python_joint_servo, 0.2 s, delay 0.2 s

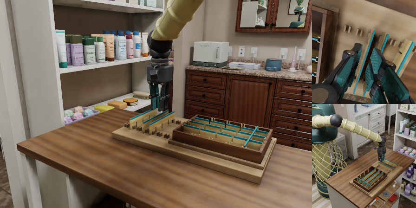R joints 114 32 37 83 -61 -57 57, 860 -290 136, 0 -1 -100, 41 91 0, 19. Torso joints 741. Base. Camera -4 -404 396, 95 14 -28, 15 -99 1
arm.servo_j([1.996, 0.563, 0.649, 1.453, -1.059, -0.991, 0.992])
arm.gripper.move(0.019)
torso.move(0.741)
base.move(0.000, 0.000, 0.000)

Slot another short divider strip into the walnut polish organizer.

arm.servo_j([1.975, 0.554, 0.654, 1.420, -1.050, -0.990, 0.973])
